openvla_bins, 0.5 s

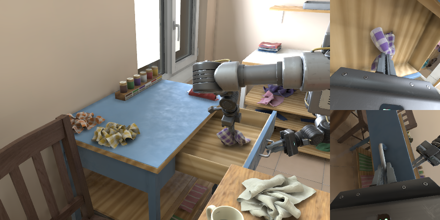R 473 178 1300, -95 31 -4, -29 -92 -26, 11. L 314 88 1354, 22 65 73, 44 -73 52, 3. Base. Camera 1385, -1 -90 -43

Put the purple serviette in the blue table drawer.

128 128 128 128 128 128 0 116 155 119 130 129 128 0 128 128 128
